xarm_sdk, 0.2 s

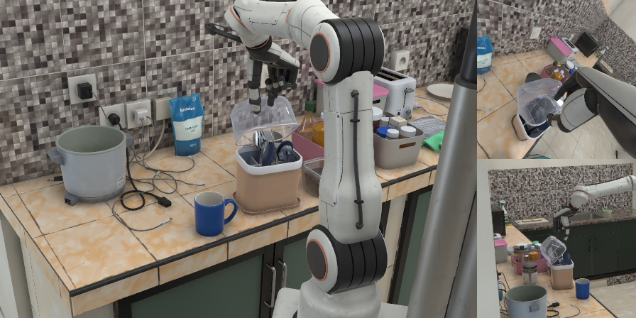R 299 -544 308, 3 -3 -100, -40 -91 2, 25, tips 21 34 177, 22 99 179, 9 62 105, -14 57 94, -30 55 85. Camera 98 855 836, 17 -88 -44, -98 -20 3
arm.set_servo_cartesian([299.1, -544.0, 308.0, 178.9, -2.1, -23.8])
arm.set_gripper_position(155)
arm.move_thumb(21.3, 34.3, 176.6)
arm.move_index(21.5, 99.1, 178.6)
arm.move_middle(8.8, 62.0, 105.2)
arm.move_ring(-14.1, 57.2, 93.8)
arm.move_little(-30.3, 55.4, 84.7)

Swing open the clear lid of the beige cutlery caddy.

arm.set_servo_cartesian([312.8, -568.1, 315.3, 179.2, -1.4, -18.6])
arm.set_gripper_position(156)
arm.move_thumb(21.2, 34.4, 176.6)
arm.move_index(21.3, 99.3, 178.7)
arm.move_middle(8.7, 61.7, 106.0)
arm.move_ring(-14.2, 57.5, 94.1)
arm.move_little(-29.5, 55.0, 84.2)
